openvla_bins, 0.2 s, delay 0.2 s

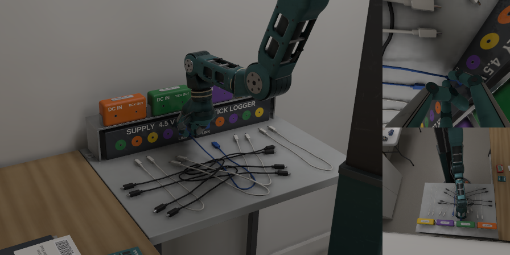R 0 19 1588, -21 61 76, -41 -76 50, 21, tips 0 30 107, 12 7 153, -12 7 153. Base. Camera 1563, 0 -90 -43

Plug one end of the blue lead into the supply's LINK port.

127 127 129 128 128 128 11 128 128 128 128 128 128 128 128 128 128 128 128
